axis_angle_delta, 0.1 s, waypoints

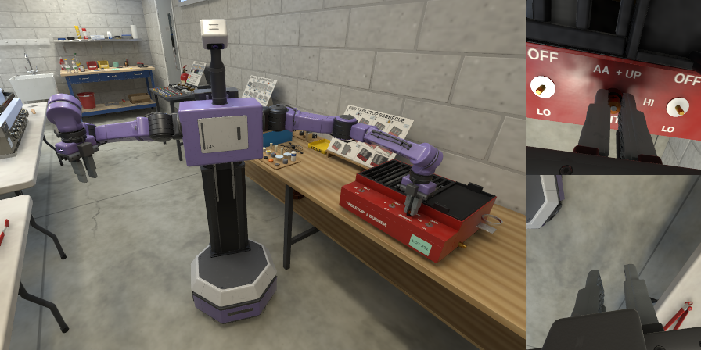R 335 -459 315, 0 0 -100, 82 -58 0, 24. L 543 616 136, 1 0 -100, 94 33 1, 13. Base. Camera 1210 -94 710, -86 20 -46, 24 97 -1

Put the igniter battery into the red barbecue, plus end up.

right position: 0.0 0.0 0.0; rotation: 0.60 0.61 0.51 0.1
left position: 0.0 0.0 0.1; rotation: -0.42 -0.89 -0.17 0.3; gripper: 2.4
base: 0.0 0.0 0.0
